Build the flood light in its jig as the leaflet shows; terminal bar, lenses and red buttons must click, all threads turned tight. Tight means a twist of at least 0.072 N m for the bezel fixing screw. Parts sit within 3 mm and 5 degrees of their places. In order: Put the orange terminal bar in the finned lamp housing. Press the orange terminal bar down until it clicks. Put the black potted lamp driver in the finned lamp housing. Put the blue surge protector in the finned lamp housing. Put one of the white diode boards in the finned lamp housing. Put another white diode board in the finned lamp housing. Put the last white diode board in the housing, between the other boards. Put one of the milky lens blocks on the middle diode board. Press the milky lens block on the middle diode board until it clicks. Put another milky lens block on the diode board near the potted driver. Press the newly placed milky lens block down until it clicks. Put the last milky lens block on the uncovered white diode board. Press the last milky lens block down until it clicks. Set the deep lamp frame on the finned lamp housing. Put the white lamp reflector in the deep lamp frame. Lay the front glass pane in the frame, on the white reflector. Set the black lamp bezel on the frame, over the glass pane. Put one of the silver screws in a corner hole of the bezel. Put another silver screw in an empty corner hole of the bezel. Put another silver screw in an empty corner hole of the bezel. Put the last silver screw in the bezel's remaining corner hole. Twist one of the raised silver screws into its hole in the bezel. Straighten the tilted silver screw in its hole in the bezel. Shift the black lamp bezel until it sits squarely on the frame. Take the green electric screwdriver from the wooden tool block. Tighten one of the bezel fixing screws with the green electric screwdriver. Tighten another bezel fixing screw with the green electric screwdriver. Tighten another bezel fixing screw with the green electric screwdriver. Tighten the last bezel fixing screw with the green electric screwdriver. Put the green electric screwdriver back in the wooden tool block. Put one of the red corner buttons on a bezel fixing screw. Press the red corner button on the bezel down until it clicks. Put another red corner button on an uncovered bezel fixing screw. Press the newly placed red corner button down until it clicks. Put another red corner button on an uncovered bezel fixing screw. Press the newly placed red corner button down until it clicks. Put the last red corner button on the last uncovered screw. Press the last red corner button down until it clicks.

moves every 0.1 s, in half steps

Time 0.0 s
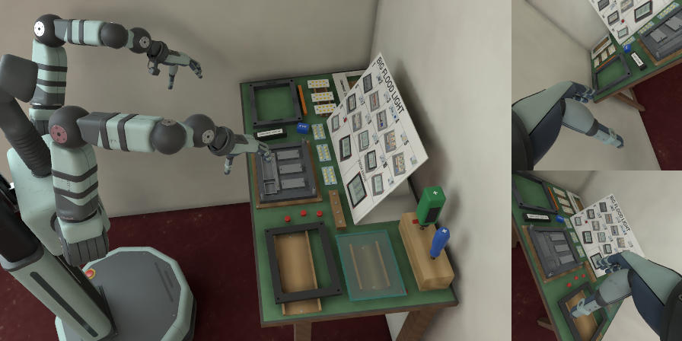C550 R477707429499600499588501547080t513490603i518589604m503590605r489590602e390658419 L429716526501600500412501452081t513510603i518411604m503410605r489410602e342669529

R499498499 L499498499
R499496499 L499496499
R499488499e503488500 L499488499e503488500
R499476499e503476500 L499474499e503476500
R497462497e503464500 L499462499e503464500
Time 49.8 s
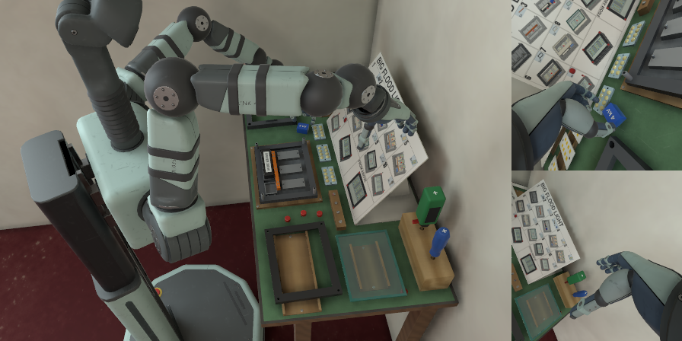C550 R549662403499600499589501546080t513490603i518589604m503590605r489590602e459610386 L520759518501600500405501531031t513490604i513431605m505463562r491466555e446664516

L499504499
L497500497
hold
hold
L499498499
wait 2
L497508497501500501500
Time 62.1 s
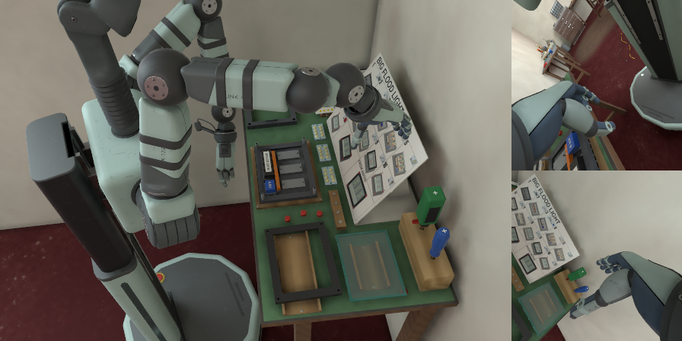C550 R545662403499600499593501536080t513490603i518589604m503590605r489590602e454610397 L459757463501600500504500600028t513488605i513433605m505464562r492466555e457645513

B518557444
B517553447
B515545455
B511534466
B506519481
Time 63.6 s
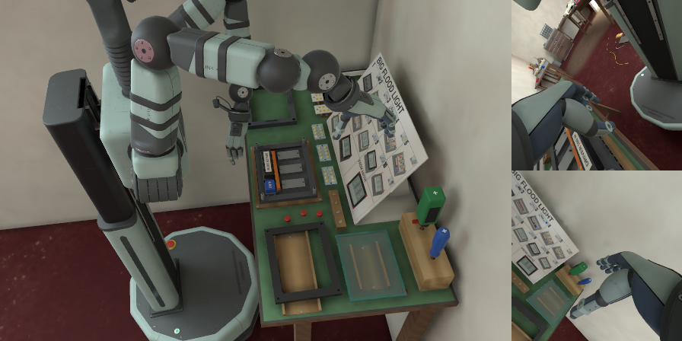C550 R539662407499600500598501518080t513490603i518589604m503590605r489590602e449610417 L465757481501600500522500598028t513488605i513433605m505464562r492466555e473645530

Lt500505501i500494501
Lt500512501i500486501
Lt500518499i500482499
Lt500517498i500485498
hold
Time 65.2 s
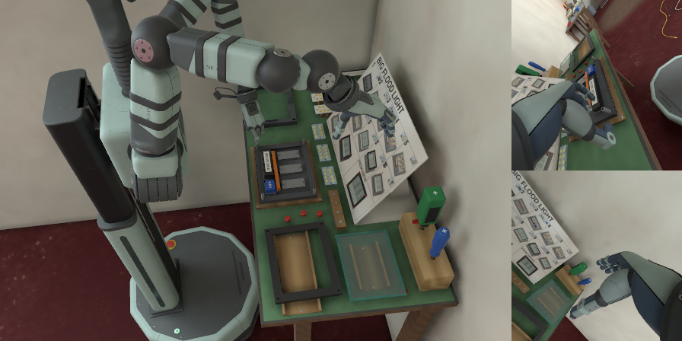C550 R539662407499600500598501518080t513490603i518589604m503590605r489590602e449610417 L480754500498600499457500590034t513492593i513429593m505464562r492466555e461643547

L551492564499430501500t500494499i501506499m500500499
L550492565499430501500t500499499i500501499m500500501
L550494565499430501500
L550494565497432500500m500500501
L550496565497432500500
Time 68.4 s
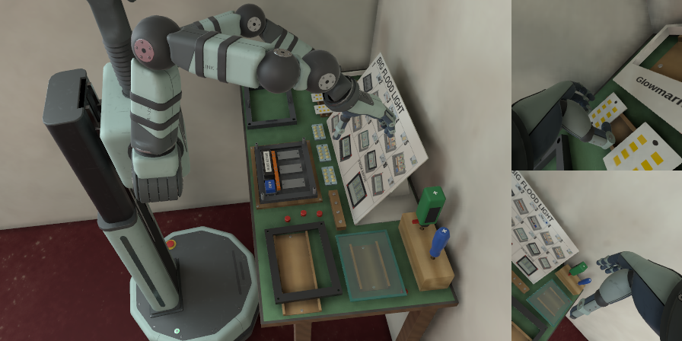C550 R539662407499600500598501518080t513490603i518589604m503590605r489590602e448610417 L538765574517599503501503400031t513491591i513430592m505464563r492466555e482674532

L497514500
L497512500
L497508500
L499506499
hold
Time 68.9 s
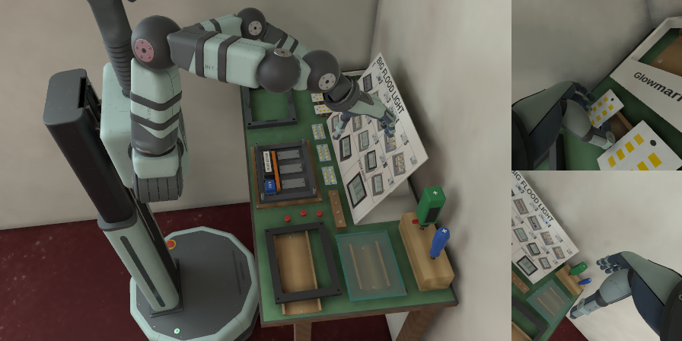C550 R539662407499600500598501518080t513490603i518589604m503590605r489590602e448610417 L538769574517598503502503400031t513491591i513430592m505464563r492466555e482677532

L499502499
hold
hold
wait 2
L496498498
hold
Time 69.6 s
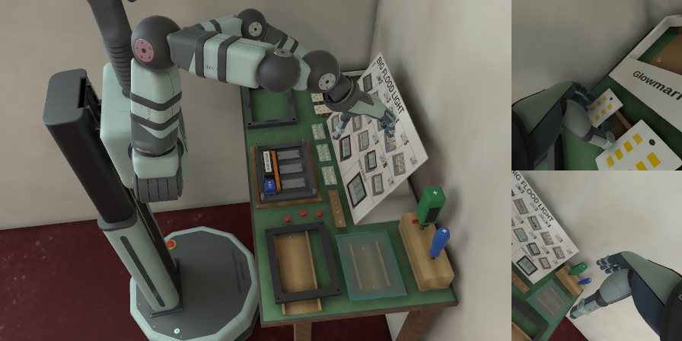C550 R539662407499600500598501518080t513490603i518589604m503590605r489590602e448610417 L538769574517598503502503400031t513491591i513430592m505464563r492466555e482677532

hold
L497498500
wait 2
Lt500499499i500501499
Lt500496499i500504500
Lt500496499i500504500
Lt500495500i500505500
Lt501495500i501505500
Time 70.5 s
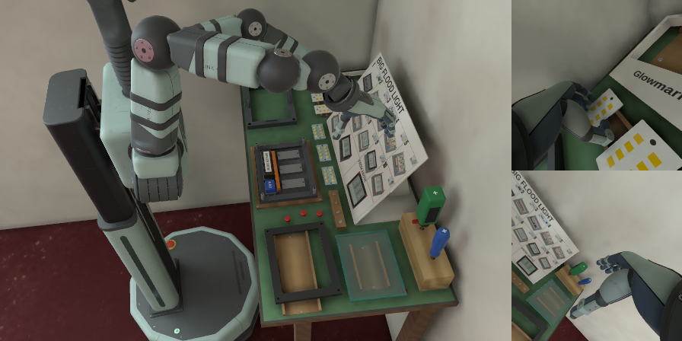C550 R539662407499600500598501518080t513490603i518589604m503590605r489590602e448610417 L538769574517598503502503400025t513487591i513435592m505464563r492466555e482677532

Li501505500
Lt500499500i500502500m500500499
Lt499498499i500503498m500500497r500500498
hold
Lt500496499i500504499m500500497r500500497
Lm500500497
Lr500500498
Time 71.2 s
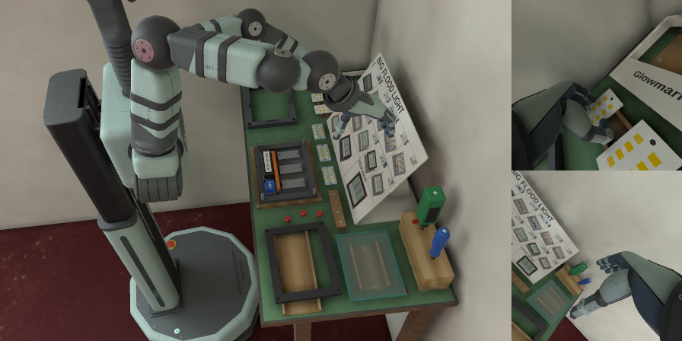C550 R539662407499600500598501518080t513490603i518589604m503590605r489590602e448610417 L538769574517598503502503400023t513485590i513436591m505464559r492466552e482677532

Lm500500497r500500498
hold
L497496500
L496492498i501505499m500499499r500499499
L495480491500508500500
L494468478500518500500
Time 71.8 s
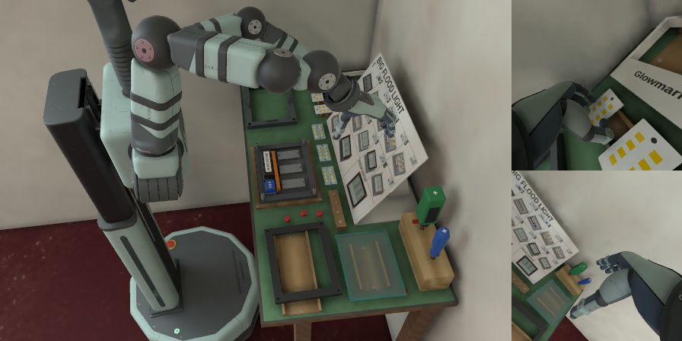C550 R540662407499600499598501518080t513490603i518589604m503590605r489590602e448610417 L538768573517599503500503400023t513485590i514437591m505463555r492465550e482675532

L488464460500534500500
L481464439500548500500
L476466425500560500500t500496499m500500499r500499498
L475468415500566500500
L474470411500568500500m500500498
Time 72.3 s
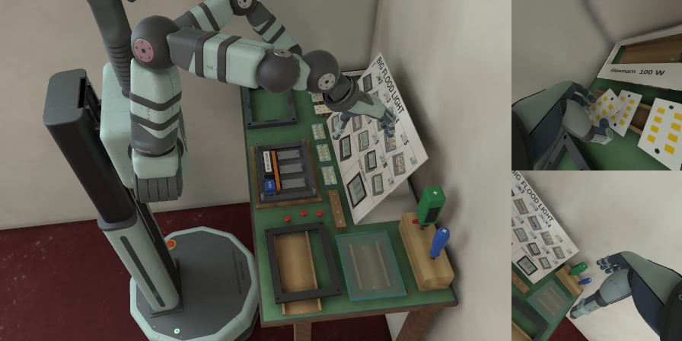C550 R539662407499600500598501518080t513490603i518589604m503590605r489590602e448610417 L534759557517599496457504410023t513485590i514437591m505463555r491464548e476656535

L474472408500570500500
L476472409500570500500
L476472409500570500500
L476472409500570500500
L477474408500570500500
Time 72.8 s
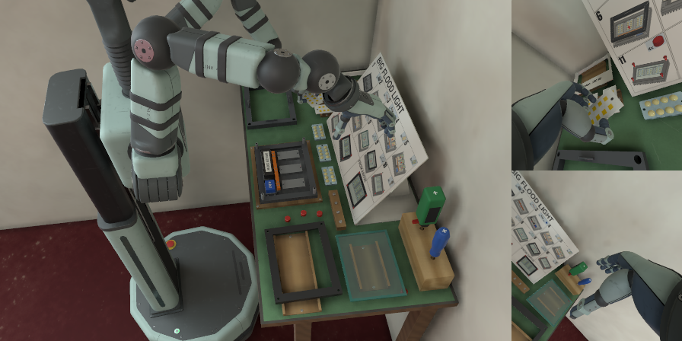C550 R539662407499600500598501518080t513490603i518589604m503590605r489590602e449610417 L528753536512599489415504447023t513485590i514437592m505463553r491464548e469644537

L477480408499570501500
L477484405499570501500
L477492405500570500500
L477498405500570500500
L476508406500570500500
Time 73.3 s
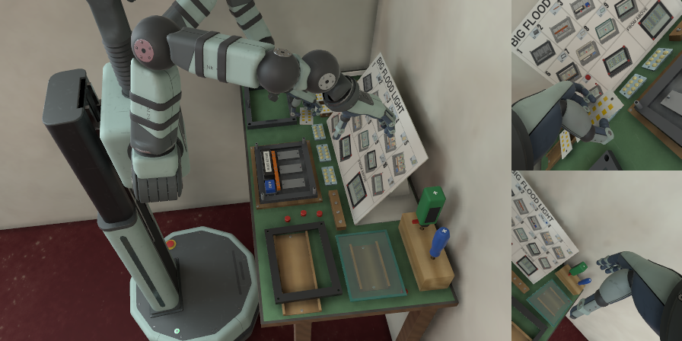C550 R539662407499600500598501518080t513490603i518589604m503590605r489590602e449610417 L522749509502599484401504513023t513485590i514437592m505463553r491464548e468641536

L477512405500570500500
L477516405500570500500
L476518406500570500500
L476518406500570500500
L476518406500570500500
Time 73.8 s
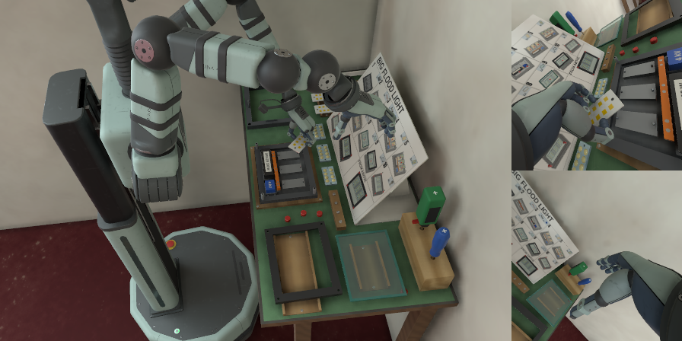C550 R540662407499600499598501518080t513490603i518589604m503590605r489590602e449610417 L516754485492599487428503569023t513485590i514437592m505463553r491464548e475647528

L477518405499570501500
L476518406499568501500
L477518414499564499500
L480516424499556499500
L484516442500542500500
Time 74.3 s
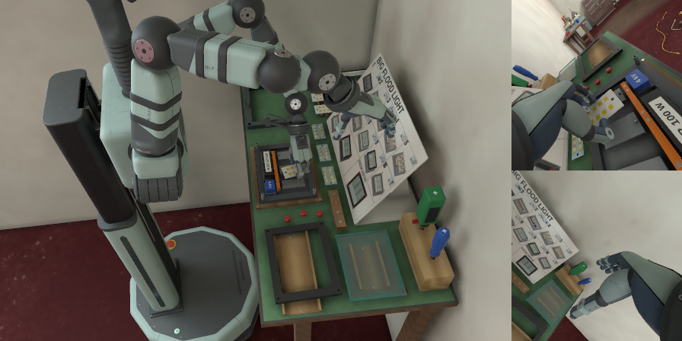C550 R540662407499600500598501518080t513490603i518589604m503590605r489590602e449610417 L510759462486599493478503597023t513485590i514437592m505463553r491464548e483655513

L488514460500530500500
L493512480
L496510496
L499506501500500500500
L499504501
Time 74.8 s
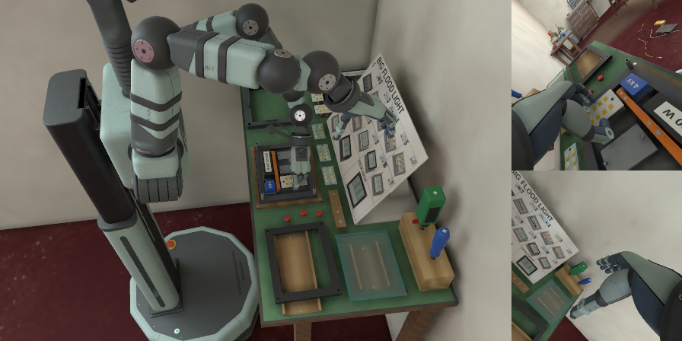C550 R539662407499600500598501518080t513490603i518589604m503590605r489590602e449610417 L509762457485599496491503600023t513485590i514436592m505463553r491464548e484660508

hold
hold
hold
hold
hold
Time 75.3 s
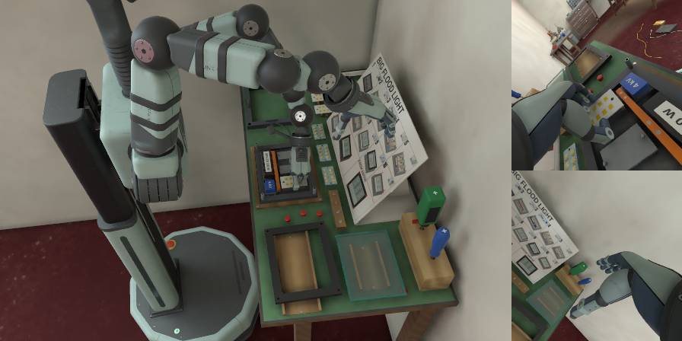C550 R540662407499600500598501518080t513490603i518589604m503590605r489590602e449610417 L509762457485599496492503600023t513485590i514436592m505463553r491464548e484660508

L498498504
hold
hold
hold
L499504501497500500500
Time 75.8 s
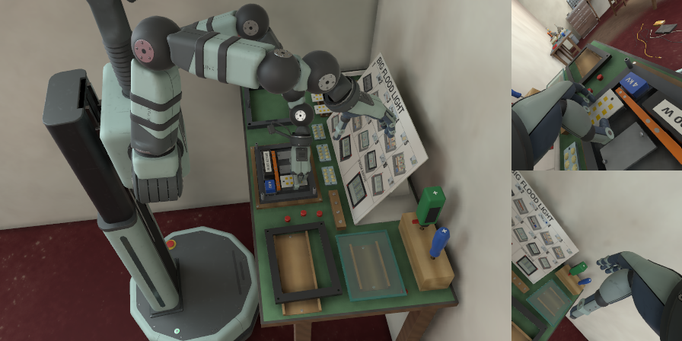C550 R540662407499600500598501518080t513490603i518589604m503590605r489590602e449610417 L509762457485599496491503600023t513485590i514436592m505463553r491464548e484660508

L498508504493500501500
L498508504
hold
L497500500
L497500500
hold
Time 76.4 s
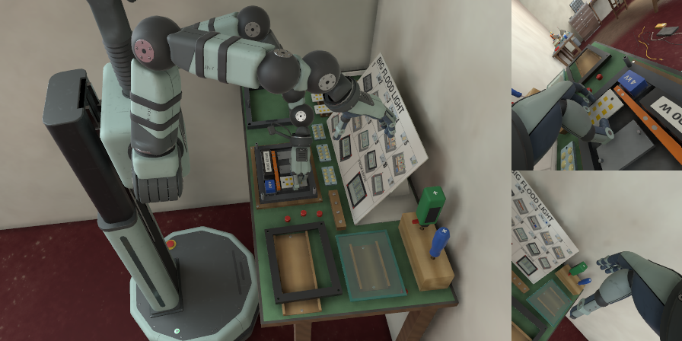C550 R540662407499600500598501518080t513490603i518589604m503590605r489590602e449610417 L509764458485599493491506599023t513485590i514436592m505463553r491464548e485662510

hold
hold
L497500500
L496502498501502499500
hold
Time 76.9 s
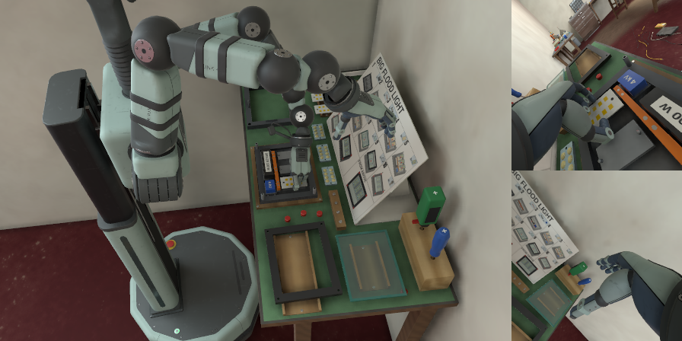C550 R540662407499600500598501518080t513490603i518589604m503590605r489590602e449610417 L509764458485599493492506599023t513485590i514436592m505463553r491464548e485662509

L497502500
L499502501
L499504501
L499504501
L497504500
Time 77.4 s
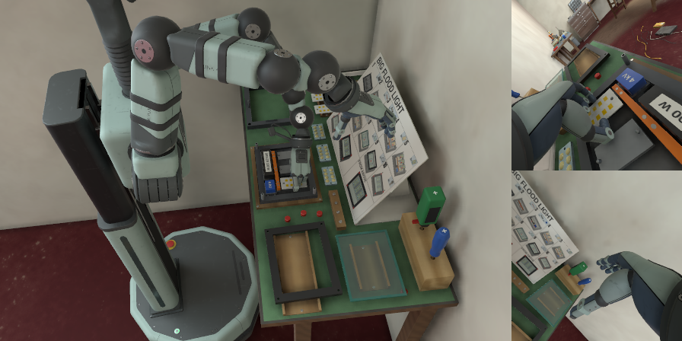C550 R540662407499600500598501518080t513490603i518589604m503590605r489590602e449610417 L509765457485599493492506600023t513485590i514436592m505463553r491464548e485663509

hold
L497502500
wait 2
Lt500498500i501503499
L497500500t500500501i500501500
L497498500t500501500i500499500
hold
L499496501t499501500i499498500
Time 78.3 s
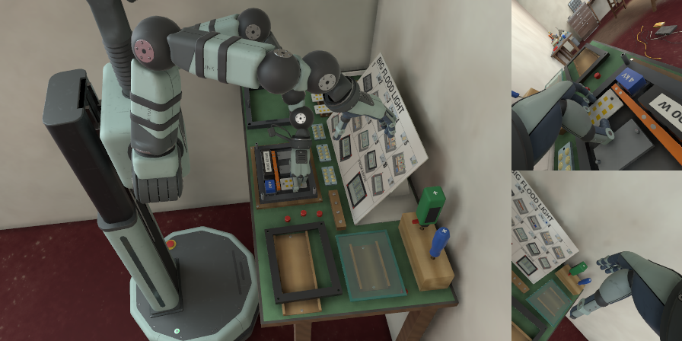C550 R540662407499600500598501518080t513490603i518589604m503590605r489590602e449610417 L509766457485599493492505600024t513486591i514435592m505463553r491464548e485663509

L499492501t500502500i500498500
L499486501t499505501i499495500m500501502r500501502
L499482501500498500500t499504500m500500505r500501504
L503482516499486499500t500503500m500501506r500501505
L508484533500470497500m500500505r500501505
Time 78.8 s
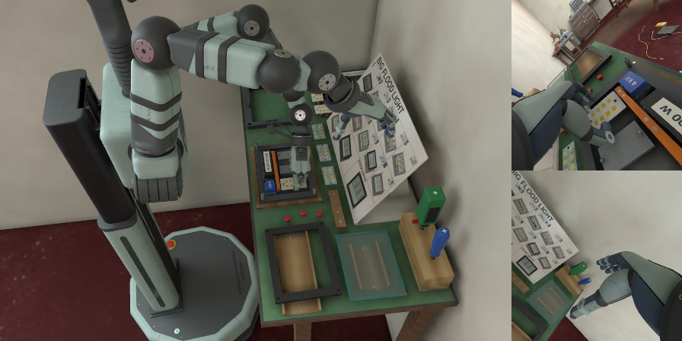C550 R540662407499600500598501518080t513490603i518589604m503590605r489590602e449610417 L509762458486599493489506599031t512490591i513430592m505463558r492465551e484660510

L514484555501454499500m500500504r500501504e486474553
L516484566501442499500m500500503
L518484575502434496500
L518484578503430497500
L519484579503430497500
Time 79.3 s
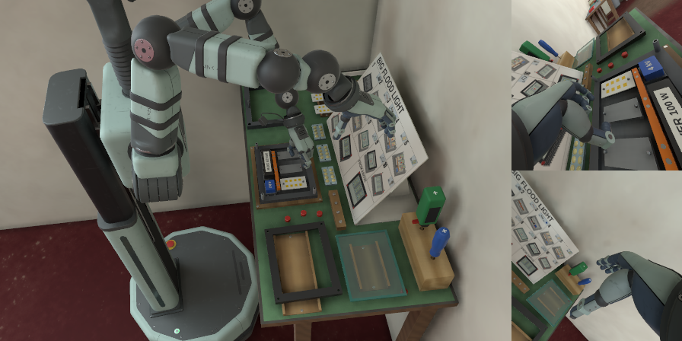C550 R539662407499600500598501518080t513490603i518589604m503590605r489590602e449610417 L514759475493599488441505581031t513491591i513430592m505464562r492466555e479653524

L520484576503430497500
L520484576504430499500
L520484576504430499500
L522486576504430499500
L522488576504430499500
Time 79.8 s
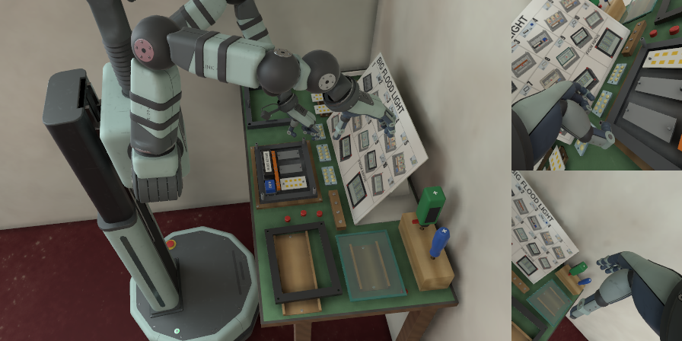C550 R539662407499600500598501518080t513490603i518589604m503590605r489590602e449610417 L520755495502599489405505530031t513491591i513430592m505464562r492466555e474646530

L522490576504430499500
L520492576506430500500
L521494575504430502500
L522496576504430502500
L522500576504428502500
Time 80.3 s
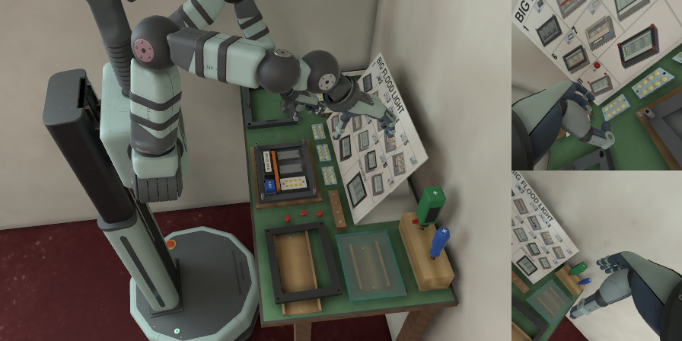C550 R539662407499600500598501518080t513490603i518589604m503590605r489590602e449610417 L525753513506600494403504475031t513491591i513430592m505464562r492466555e474643525

L522502576504428502500
L522502576504430502500
L521502578504430502500
L522504576503430503500
L522504576503428503500
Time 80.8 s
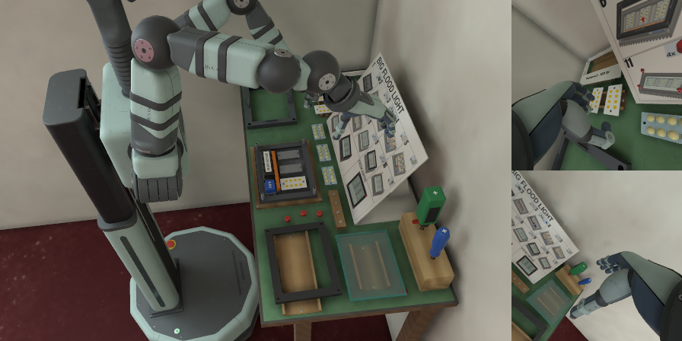C550 R540662407499600500598501518080t513490603i518589604m503590605r489590602e449610417 L532754534506600500437504423031t513491591i513430592m505464562r492466555e479650521

L522508576503430503500
L521512575503432503500
L519522566500436503500
L515530553501444501500
L509536535500464500500
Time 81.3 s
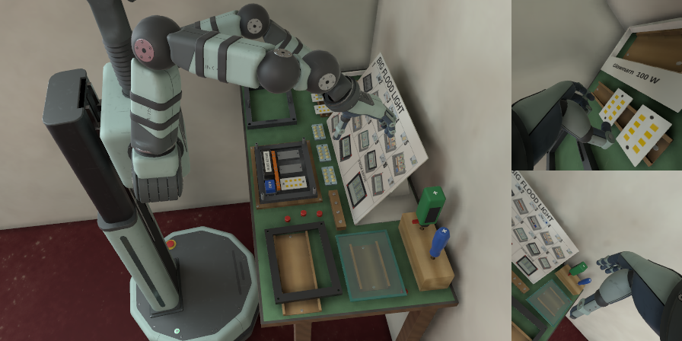C550 R540662407499600500598501518080t513490603i518589604m503590605r489590602e449610417 L538759554501600503497503400031t513491591i513430592m505464562r492466555e485669518

L506536516500482500500
L501526507
L499516501
L497506500501500499500
hold
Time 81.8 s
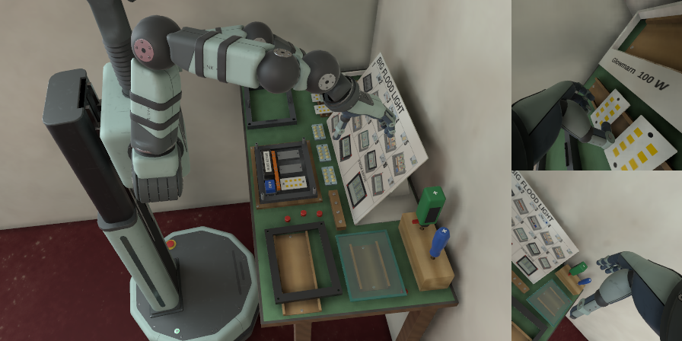C550 R539662407499600500598501518080t513490603i518589604m503590605r489590602e448610417 L538765556501600503505503400031t513491591i513430592m505464562r492466555e486678517

L499498499
hold
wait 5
L496498498
hold
hold
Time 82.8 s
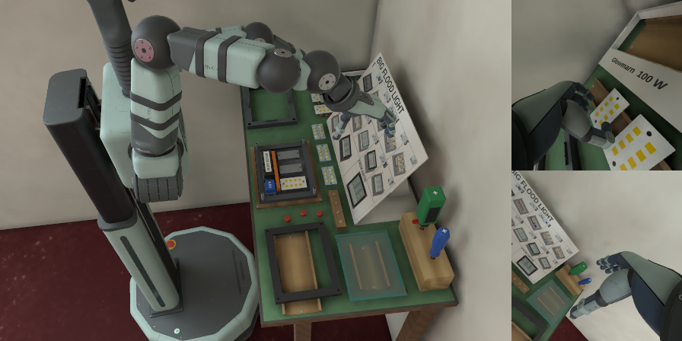C550 R539662407499600500598501518080t513490603i518589604m503590605r489590602e448610417 L538766556501600503505503400031t513491591i513430592m505464562r492466555e486678516

hold
L496504501
L494510500499500499500
L494512500
L497510500
L497508500
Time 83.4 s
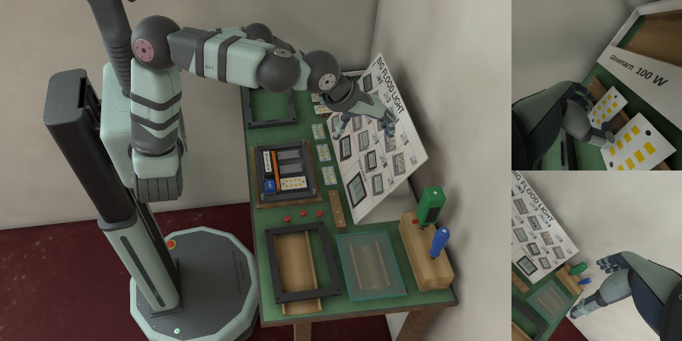C550 R539662407499600500598501518080t513490603i518589604m503590605r489590602e448610417 L538768556502600503506503400031t513491591i513430592m505464562r492466555e486680517

L497506497
L496504498
L497502500
hold
hold
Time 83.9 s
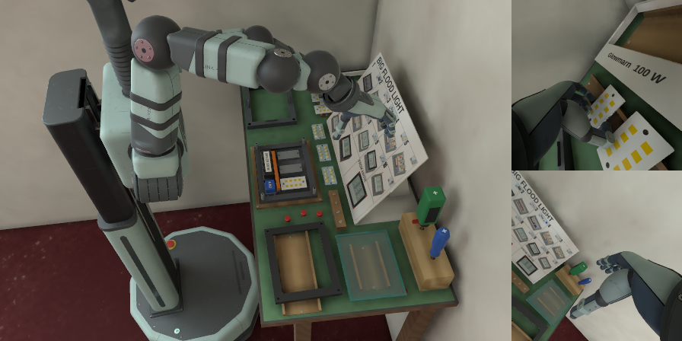C550 R539662407499600500598501518080t513490603i518589604m503590605r489590602e448610417 L538769556502600503505503400031t513491591i513430592m505464562r492466555e486681517

hold
Lt500496500i500503500
Lt500495500i500505500
hold
Lt501495500i501505500
Li501505500
Lt500500499i500501499
Lt499498499i500503499m500500499r500500499
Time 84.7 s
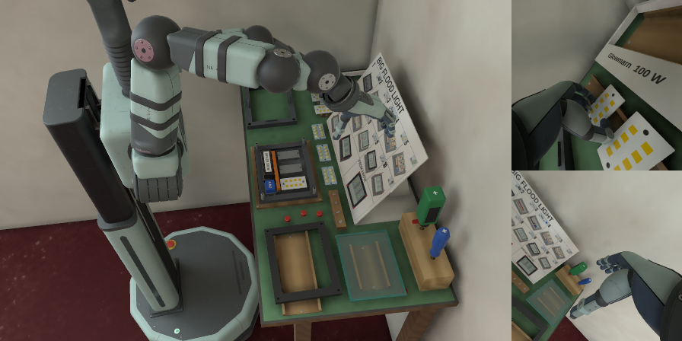C550 R539662407499600500598501518080t513490603i518589604m503590605r489590602e448610417 L538769556502600503505503400023t514486591i514436592m505464562r492466555e486681517

Lm500500497r500500497
Lt500497499i500504499
Lt501496499m500500497
Li501505499m500500497r500500498
Lr500500498
L497500500t500497500m500500498
L497498500
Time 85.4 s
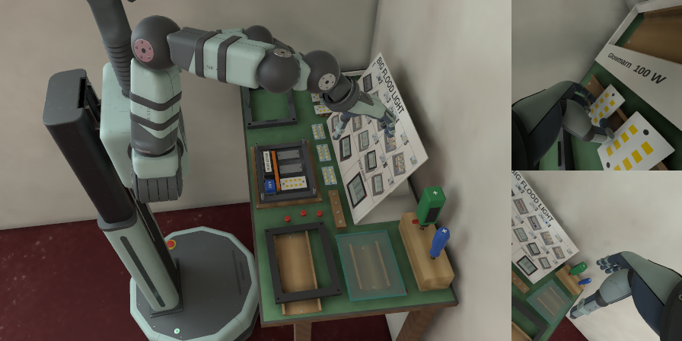C550 R539662407499600500598501518080t513490603i518589604m503590605r489590602e449610417 L538769556502600503505503400023t513485590i514436591m505463557r492466551e486681517

L497496500m500499498r500499499
L497484500
L497466500
L497446500500508500500
L495432497500520500500
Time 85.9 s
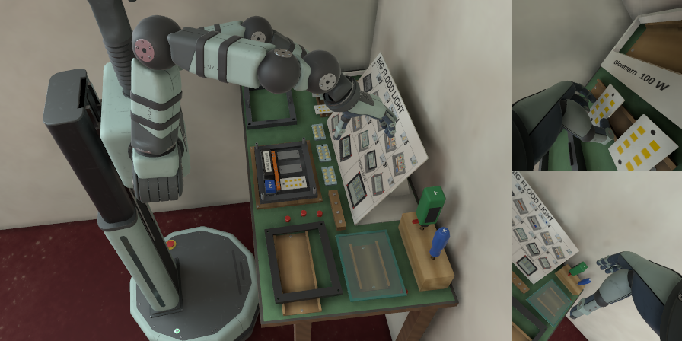C550 R540662407499600500598501518080t513490603i518589604m503590605r489590602e448610417 L538761556502600503501503400023t513485591i514437591m505462555r492465550e486675518

L491430490500538500500
L487436479501556501500
L482448468500566500500
L477460456499568501500
L473476446499568501500
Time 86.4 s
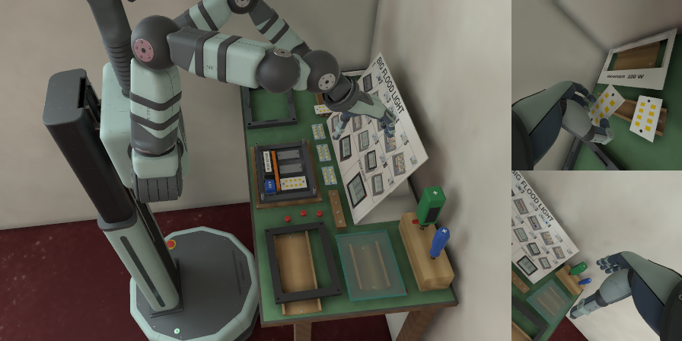C550 R539662407499600500598501518080t513490603i518589604m503590605r489590602e448610417 L534748548502600502451503413023t513485591i514437591m505462555r492465550e478650524

L472490442500568500500
L472500442500568500500e472470525
L472506442500568500500
L472508442500568500500
L472508442500570500500
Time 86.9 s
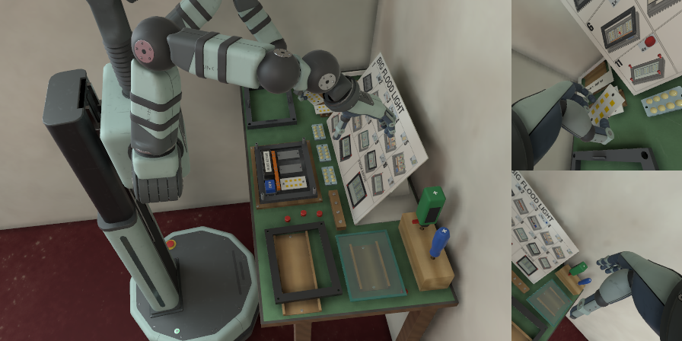C550 R539662407499600500598501518080t513490603i518589604m503590605r489590602e449610417 L529748534504600502413504452023t513485591i514437591m505462555r492465550e471641530

L472508442499570501500
L472508442499570501500
L472506442499568499500
L472508442499570499500
L474508440500570500500
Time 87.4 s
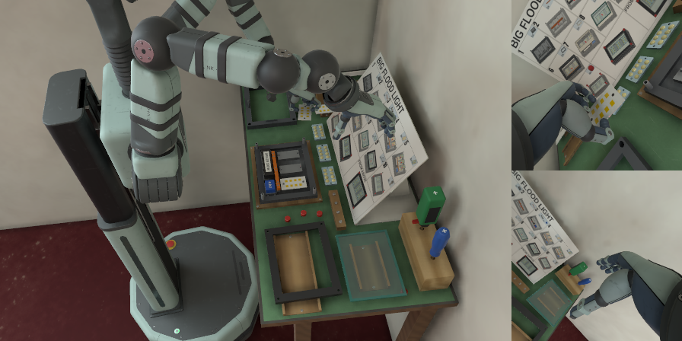C550 R539662407499600500598501518080t513490603i518589604m503590605r489590602e449610417 L521751518504600499402504518023t513485591i514437591m505462555r492465550e467641538

L474508440500570500500
L474508440500570500500
L472508442500570500500
L472508442500570500500
L474508440499568499500
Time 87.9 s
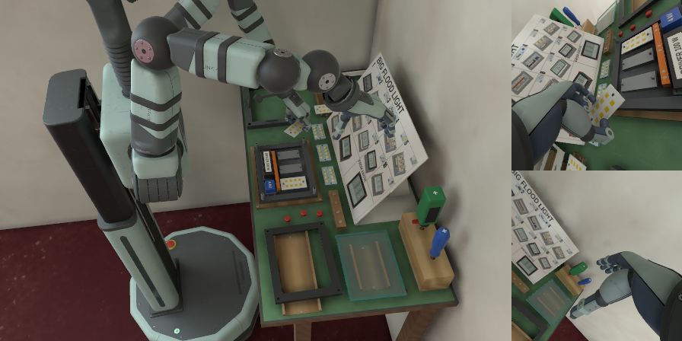C550 R539662407499600500598501518080t513490603i518589604m503590605r489590602e449610417 L515754503503600498430503572023t513485591i514437591m505462555r492465550e469645538

L474510440500568500500
L475510442500570500500
L476512446500566500500
L477516450499560501500
L481520461499546501500
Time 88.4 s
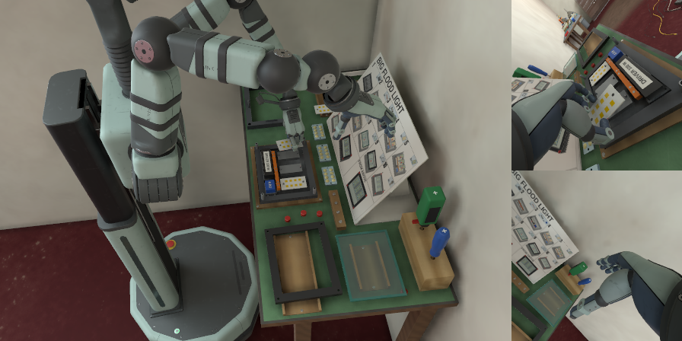C550 R540662407499600500598501518080t513490603i518589604m503590605r489590602e449610417 L509757490501600497477503597023t513485591i514437591m505462555r492465550e476650530

L486522475500532500500
L492520485499518499500
L496518496
L499512499500500500500
hold
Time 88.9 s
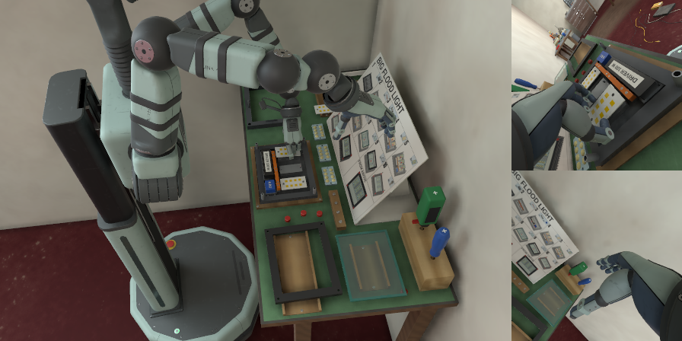C550 R539662407499600500598501518080t513490603i518589604m503590605r489590602e448610417 L508762486501600496492504600023t513485591i514437591m505462555r492465550e479655527

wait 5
L499500501
hold
hold
hold
L500504500499500493500
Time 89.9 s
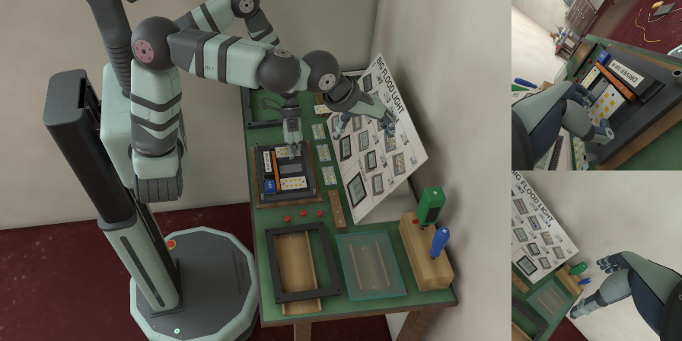C550 R539662407499600500598501518080t513490603i518589604m503590605r489590602e449610417 L508762486501600496492504600023t513485591i514437591m505462555r492465550e479655527

L503510500498502489500
L500510500
L500506500
hold
hold
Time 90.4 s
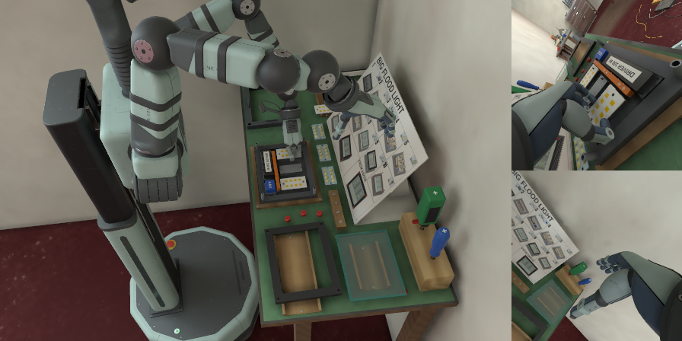C550 R539662407499600500598501518080t513490603i518589604m503590605r489590602e449610417 L509764486506600495493505600023t514485591i514437591m505462555r492465550e480656527

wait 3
L497504500
L497506500503498500500
L497506500
L499504499
L499502499
